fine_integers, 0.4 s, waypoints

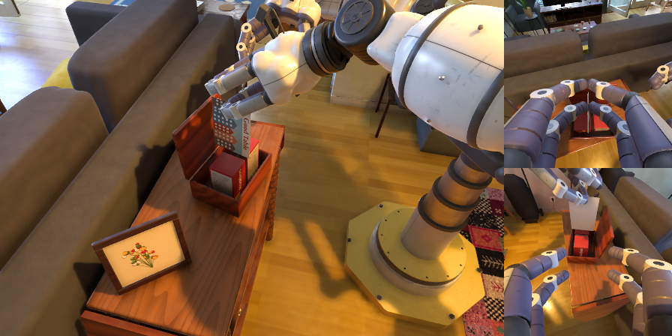R 608 -304 250, 61 51 -60, 70 -70 12, 92, tips 29 -59 235, 29 59 234, -29 59 235, -29 -59 235. L 766 -140 316, 55 -58 -60, -75 -66 -5, 0, tips 29 9 235, 29 -13 235, -29 -11 234, -29 12 234. Camera 918 483 759, -22 -64 -73, -95 32 0
60820,-30390,24958,-23841,-10696,-12577,9217,2948,-5916,23464,2948,5861,23440,-2948,5894,23456,-2948,-5886,23492,76614,-14003,31554,23119,-10826,11877,0,2948,920,23465,2948,-1311,23460,-2948,-1109,23438,-2948,1166,23421

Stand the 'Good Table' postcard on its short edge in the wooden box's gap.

60856,-30319,24950,-23784,-10694,-12609,9221,2948,-5930,23466,2948,5854,23448,-2948,5900,23448,-2948,-5970,23497,76651,-15217,30970,23493,-9987,11530,0,2948,827,23360,2948,-995,23348,-2948,-789,23335,-2948,791,23273
